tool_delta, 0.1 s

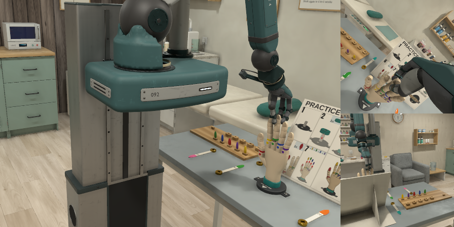R 367 345 1050, 1 100 -2, 83 0 56, 10, tips 15 34 124, 22 60 126, 4 59 125. Base. Camera 587, 1 31 95, 100 -5 0

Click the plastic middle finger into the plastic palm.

R497500506500500500490t502523491i498484494m500493497 B500500500
